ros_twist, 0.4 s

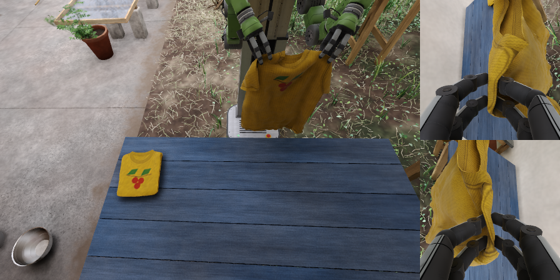R 461 -84 1240, 59 46 -66, 74 1 67, 0, tips 17 -7 148, 18 8 149, -18 8 149, -18 -7 149. L 459 140 1240, 60 -45 -66, -74 0 -67, 0, tips 19 7 147, 18 -8 147, -18 -7 148, -18 8 148. Base. Camera 1173 -219 1750, -55 -8 -83, -6 100 -6

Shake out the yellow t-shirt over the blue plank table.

right_twist: {linear: {x: -0.006, y: 0.000, z: -0.096}, angular: {x: -0.04, y: 0.13, z: -0.02}}
right_gripper: {position: 0.000}
right_thumb: {thumb_x: 0.000, thumb_y: 0.000, thumb_z: 0.000}
right_index: {index_x: 0.000, index_y: 0.000, index_z: 0.000}
right_middle: {middle_x: 0.000, middle_y: 0.000, middle_z: 0.000}
right_ring: {ring_x: 0.000, ring_y: 0.000, ring_z: 0.000}
left_twist: {linear: {x: -0.003, y: 0.000, z: -0.096}, angular: {x: 0.04, y: 0.15, z: 0.04}}
left_gripper: {position: 0.000}
left_thumb: {thumb_x: 0.000, thumb_y: 0.000, thumb_z: 0.000}
left_index: {index_x: 0.000, index_y: 0.000, index_z: 0.000}
left_middle: {middle_x: 0.000, middle_y: 0.000, middle_z: 0.000}
left_ring: {ring_x: 0.000, ring_y: 0.000, ring_z: 0.000}
cmd_vel: {linear: {x: 0.000, y: 0.000}, angular: {z: 0.000}}
